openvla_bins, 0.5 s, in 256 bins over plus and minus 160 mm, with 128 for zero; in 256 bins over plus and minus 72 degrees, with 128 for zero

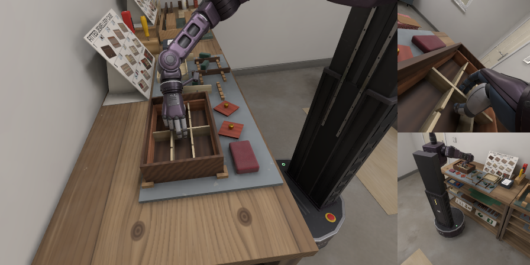R -50 -3 616, 8 81 58, 11 57 -82, 29, tips 12 18 104, 20 59 105, 5 60 105, -8 34 55, -18 33 50. Base. Camera 1319, -7 -73 -68

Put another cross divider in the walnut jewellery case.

127 61 129 130 130 130 91 128 128 128 128 128 128 128 128 128 128 127 128 128 128 128 128 128 128
